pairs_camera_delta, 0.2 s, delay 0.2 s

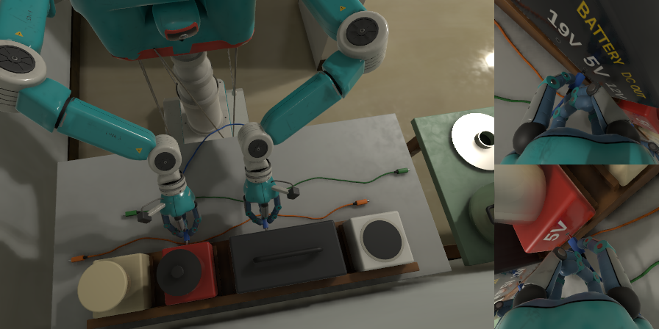R -149 164 760, 12 87 49, -12 -48 87, 0, tips 0 15 98, 11 0 124, 0 -15 77, -10 0 124. L 42 135 771, 12 86 49, 16 47 -87, 0, tips 0 -15 99, 12 0 124, 0 15 77, -10 0 123. Base. Camera 840, 1 -33 -94

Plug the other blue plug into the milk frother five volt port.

R: position x=+3 y=+5 z=+1 rotation rx=-0.1 ry=+0.0 rz=+0.0 thumb thumb_x=+0 thumb_y=+9 thumb_z=-13 index index_x=-12 index_y=+0 index_z=-6 middle middle_x=+0 middle_y=-2 middle_z=+2 ring ring_x=+13 ring_y=+0 ring_z=-7 | L: position x=-1 y=+5 z=+2 grip=+1 thumb thumb_x=+0 thumb_y=-9 thumb_z=-14 index index_x=-13 index_y=+0 index_z=-7 middle middle_x=+0 middle_y=+2 middle_z=+3 ring ring_x=+13 ring_y=+0 ring_z=-7
